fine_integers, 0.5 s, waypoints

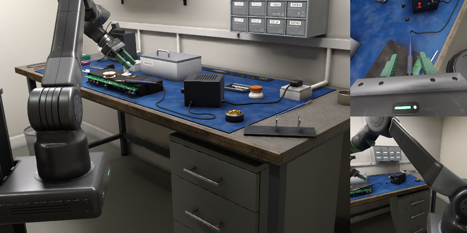R 220 632 135, 69 -19 -70, -32 -94 -7, 49. Camera 343 -1045 462, 3 95 -32, 100 -5 -4
22003,63198,13453,27889,-5006,11927,4902

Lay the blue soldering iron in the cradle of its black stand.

22019,63800,12062,27251,-5773,10849,4900
